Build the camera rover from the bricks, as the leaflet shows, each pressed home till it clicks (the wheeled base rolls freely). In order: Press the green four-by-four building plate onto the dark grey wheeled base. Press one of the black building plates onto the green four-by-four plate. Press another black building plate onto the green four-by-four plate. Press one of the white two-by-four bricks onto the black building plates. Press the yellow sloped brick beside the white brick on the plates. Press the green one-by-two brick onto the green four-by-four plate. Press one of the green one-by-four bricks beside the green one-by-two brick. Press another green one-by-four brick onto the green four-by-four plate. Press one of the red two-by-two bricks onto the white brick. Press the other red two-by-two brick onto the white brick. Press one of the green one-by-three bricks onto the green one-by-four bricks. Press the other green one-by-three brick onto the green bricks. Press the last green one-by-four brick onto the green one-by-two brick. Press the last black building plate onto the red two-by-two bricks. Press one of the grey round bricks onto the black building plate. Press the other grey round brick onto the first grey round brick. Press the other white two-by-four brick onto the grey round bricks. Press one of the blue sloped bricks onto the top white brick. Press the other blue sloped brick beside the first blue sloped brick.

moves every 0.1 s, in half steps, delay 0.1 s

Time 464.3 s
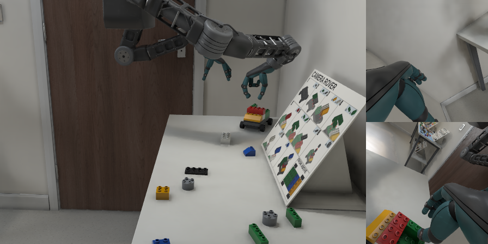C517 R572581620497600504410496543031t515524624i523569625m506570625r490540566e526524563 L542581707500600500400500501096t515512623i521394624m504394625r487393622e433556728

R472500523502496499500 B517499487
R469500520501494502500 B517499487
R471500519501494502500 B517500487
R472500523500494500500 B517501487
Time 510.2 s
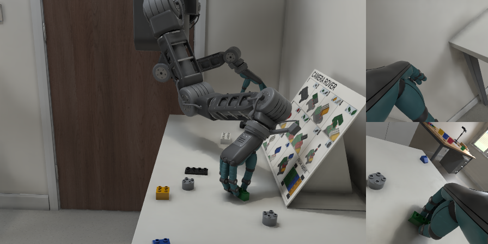C517 R536605466500600500415500448013t515531625i524559626m507559626r490540566e513572559 L583601690500600500402500518096t515512623i521394624m504394625r487393622e479576729

hold
Rr500500497
R500494500500498500500
R501474504
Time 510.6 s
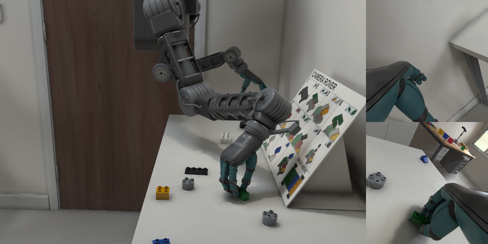C517 R536605466500600500415500448013t515532624i524559626m507559625r490541563e513572559 L583601690500600500402500518096t515512623i521394624m504394625r487393622e479576729

R504454509500494500500t501505499r500501498
R510444526499482498500
R513450546500468500500
R516468560500462500500
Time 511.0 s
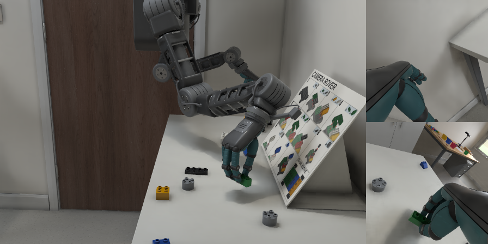C517 R537596470501600500420500440013t515532624i524559626m507559625r490541560e513573560 L583601690500600500402500518096t515512623i521394624m504394625r487393622e479576729

R517484562502460499500
R516490558502460499500
R517492556500462500500
R517494558500462500500e459518539
